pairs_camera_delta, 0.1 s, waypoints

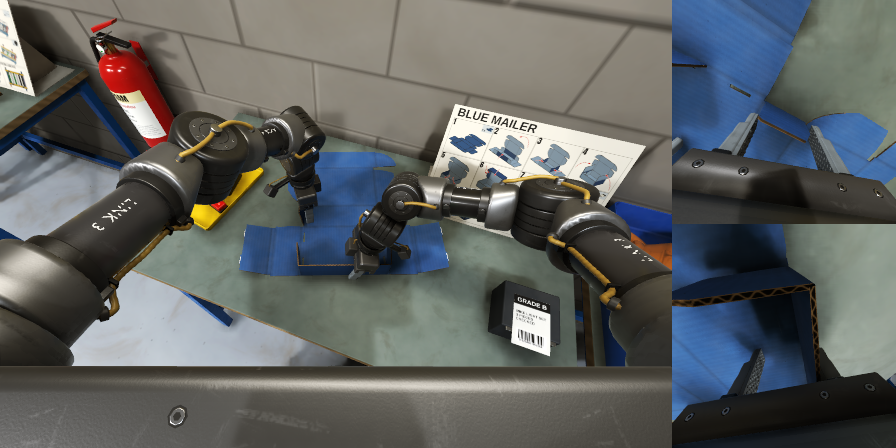R 44 105 794, -26 50 83, 1 86 -51, 57. L -84 -45 860, 0 53 85, -30 -81 51, 70. Base. Head 0 58. Camera 744, 0 -53 -85

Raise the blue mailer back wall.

R: position x=+0 y=+4 z=+7 rotation rx=-1.3 ry=-0.1 rz=-0.1 grip=+1 | L: position x=+0 y=+7 z=-35 rotation rx=-0.1 ry=+1.1 rz=+1.9 | base forward=+0 left=+0 turn_left=+0.0 | head pan=+0.5 tilt=+0.0
